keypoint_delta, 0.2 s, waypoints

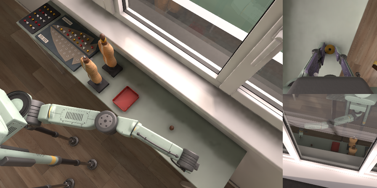R 226 984 29, 23 97 -3, -45 8 -89, 30. Base. Camera 1006, -2 92 40, 100 2 0

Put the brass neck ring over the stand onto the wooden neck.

R498478501497500496502500505 B500500500
